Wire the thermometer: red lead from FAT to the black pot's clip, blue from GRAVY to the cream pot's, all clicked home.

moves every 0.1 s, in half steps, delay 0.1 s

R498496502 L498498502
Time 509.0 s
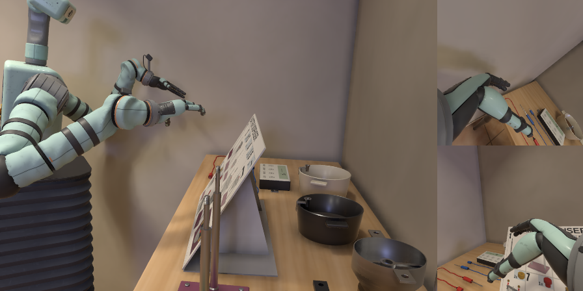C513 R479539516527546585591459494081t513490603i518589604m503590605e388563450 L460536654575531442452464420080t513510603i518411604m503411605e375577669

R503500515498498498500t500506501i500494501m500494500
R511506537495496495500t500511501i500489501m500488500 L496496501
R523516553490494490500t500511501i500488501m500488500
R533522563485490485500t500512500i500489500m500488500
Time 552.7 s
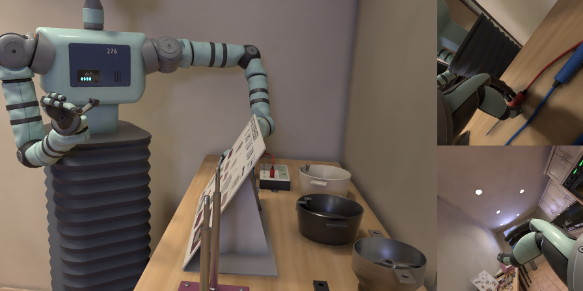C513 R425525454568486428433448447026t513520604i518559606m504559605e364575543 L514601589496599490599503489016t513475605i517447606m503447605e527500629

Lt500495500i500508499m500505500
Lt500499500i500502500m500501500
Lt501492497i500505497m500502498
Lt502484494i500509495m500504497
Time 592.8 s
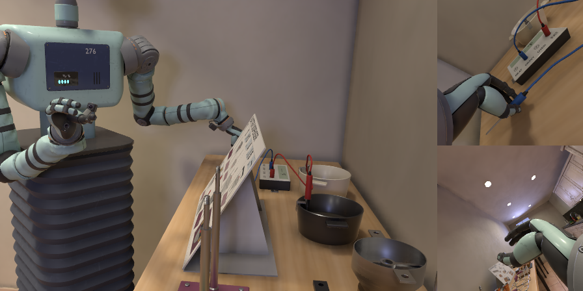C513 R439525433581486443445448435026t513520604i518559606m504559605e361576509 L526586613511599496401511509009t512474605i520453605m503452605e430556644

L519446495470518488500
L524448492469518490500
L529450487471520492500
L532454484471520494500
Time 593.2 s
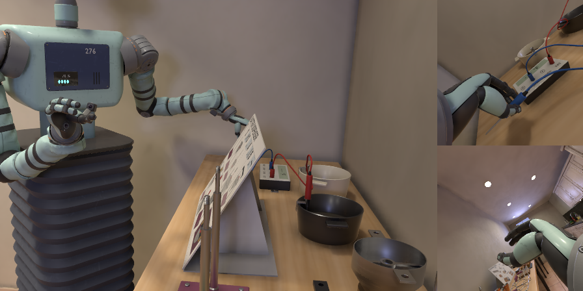C513 R439525434581486443445448435026t513520604i518559606m504559605e361576509 L531575611516595472404522519009t512474605i520453605m503452605e434548651

L534454482468518496500e539488509
L537456478468518498500e547496499
L539460475469518500500
L542464471469518502500
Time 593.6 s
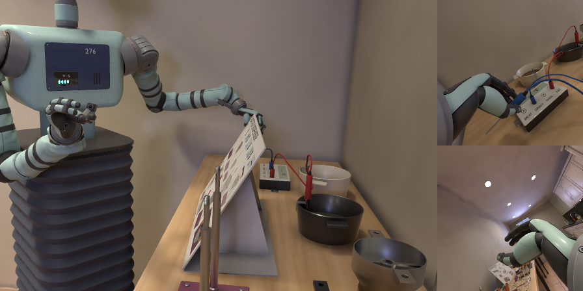C513 R439525433581486443445448435026t513520604i518559606m504559605e361575509 L539565607512585449408529527009t512474605i520453605m503452605e444546652

L542466469468518506500
L543466465468516508500
L544468461470514511500
L545472458471512515500
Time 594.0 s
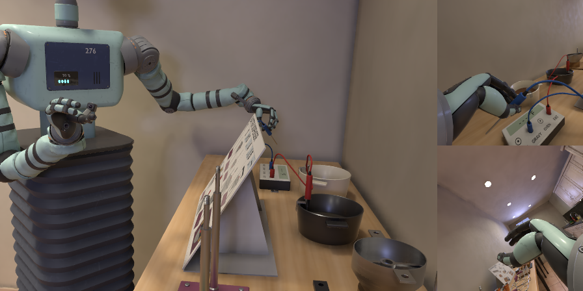C513 R439525433581486443445448435026t513520604i518559606m504559605e361575509 L548558599500570429410531531009t512474605i520453605m503452605e459546648

L545476456472508519500
L543476455472506521500
L541478455472504521500
L540482453474502521500
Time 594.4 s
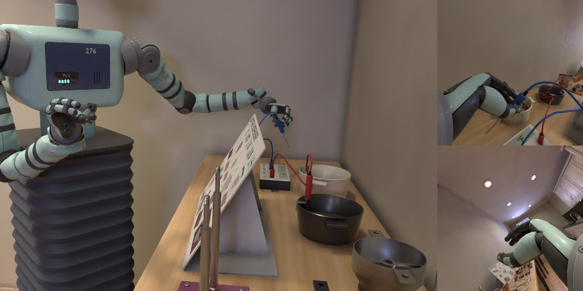C513 R439525433581486443445448435026t513520604i518559606m504559605e361575509 L558552589485552416408525531009t512474605i520453605m503452605e473545640

L538482450475498524500
L536484448475496526500
L534488447475494526500
L535492446477490524500
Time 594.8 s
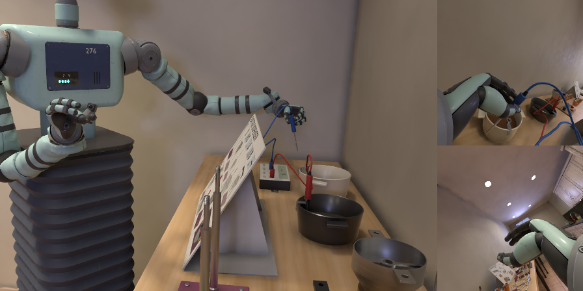C513 R439525433581486443445448435026t513520604i518559606m504559605e361575509 L567549578478530407405513527009t512474605i520453605m503452605e483545631

L533494445479488525500
L526500446483490523500
L522506449486490518500
L515514462
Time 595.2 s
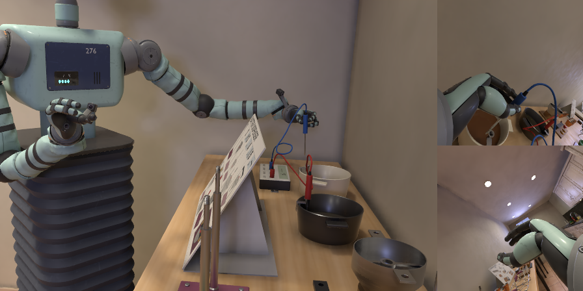C513 R439525433581487443445448435026t513520604i518559606m504559605e361575509 L574549565481512403402499519009t512474605i520453605m503452605e488547622

L508518479
L502510490t505478492i497514494m501507497
hold
hold
